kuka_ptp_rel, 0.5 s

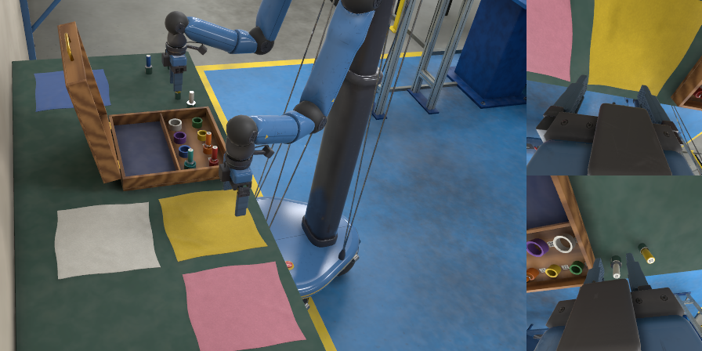R joints -4 9 105 0 -114 4, 475 -187 110, 0 0 -100, 0 -100 0, 43. L joints 30 17 98 0 -115 -30, 466 435 132, 0 0 -100, 0 -100 0, 94. Torso joints 780. Base. Camera 893 1482 1162, -33 -69 -64, -93 34 11

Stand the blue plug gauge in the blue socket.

R: PTP_REL {A1 15.57, A2 3.88, A3 -5.45, A4 0.00, A5 1.62, A6 -15.57}
